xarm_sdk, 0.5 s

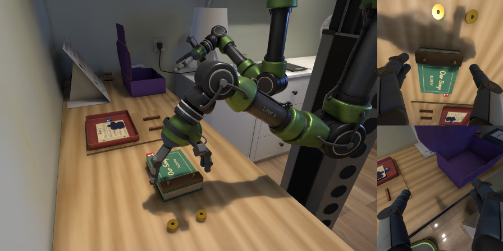R 417 -427 169, 78 -21 -59, -25 -97 1, 120, tips 0 -69 146, 12 68 147, -12 68 147. L 488 218 71, 1 -5 -100, 97 26 0, 119, tips 0 69 146, 12 -67 147, -12 -67 147. Base. Camera 543 636 423, -15 -87 -47, -99 16 2
right.set_servo_cartesian([416.6, -426.5, 169.1, 179.1, -54.1, -14.0])
right.set_gripper_position(807)
right.move_thumb(0.0, -69.2, 145.6)
right.move_index(11.5, 67.6, 146.6)
right.move_middle(-11.5, 67.6, 146.6)
left.set_servo_cartesian([487.6, 218.4, 70.9, -179.9, 2.7, 105.2])
left.set_gripper_position(803)
left.move_thumb(0.0, 69.1, 145.8)
left.move_index(11.5, -67.2, 146.6)
left.move_middle(-11.5, -67.0, 146.8)
base.move(0.0, 0.0, 0.0)

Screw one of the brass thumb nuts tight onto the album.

right.set_servo_cartesian([416.6, -426.5, 169.1, 179.2, -54.0, -14.1])
right.set_gripper_position(808)
right.move_thumb(0.0, -69.4, 145.5)
right.move_index(11.5, 67.7, 146.5)
right.move_middle(-11.5, 67.7, 146.5)
left.set_servo_cartesian([487.5, 217.7, 73.6, -179.8, 2.7, 105.2])
left.set_gripper_position(805)
left.move_thumb(0.0, 69.0, 145.9)
left.move_index(11.5, -67.3, 146.5)
left.move_middle(-11.5, -67.1, 146.7)
base.move(0.1, 0.0, 0.0)
